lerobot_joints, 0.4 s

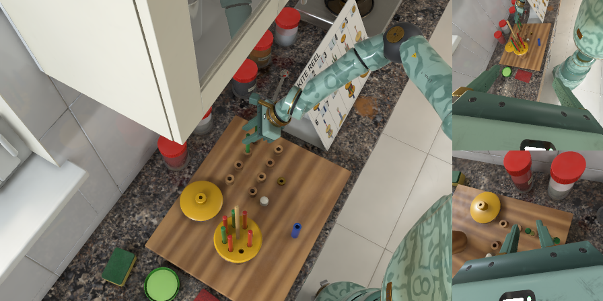R joints 83 67 -121 90 53 -21 -123, 513 -434 172, 62 8 -78, 11 -99 -1, 36. L joints 71 70 -46 105 -84 100 -109, 403 261 511, 7 -74 -67, -88 27 -39, 110. Torso joints 528. Camera 441 228 1325, 10 -46 -88, -99 -14 -3
{"right_j1.pos": 83.5, "right_j2.pos": 67.3, "right_j3.pos": -121.2, "right_j4.pos": 90.3, "right_j5.pos": 53.3, "right_j6.pos": -21.3, "right_j7.pos": -122.7, "right_grip.pos": 32, "left_j1.pos": 71.2, "left_j2.pos": 70.3, "left_j3.pos": -46.3, "left_j4.pos": 104.9, "left_j5.pos": -84.4, "left_j6.pos": 100.0, "left_j7.pos": -108.8, "left_grip.pos": 100, "t1.pos": 528.0}

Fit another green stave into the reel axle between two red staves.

{"right_j1.pos": 83.5, "right_j2.pos": 67.3, "right_j3.pos": -121.2, "right_j4.pos": 90.3, "right_j5.pos": 53.3, "right_j6.pos": -21.3, "right_j7.pos": -122.7, "right_grip.pos": 0, "left_j1.pos": 71.2, "left_j2.pos": 70.3, "left_j3.pos": -46.3, "left_j4.pos": 104.9, "left_j5.pos": -84.4, "left_j6.pos": 100.0, "left_j7.pos": -108.8, "left_grip.pos": 100, "t1.pos": 528.0}
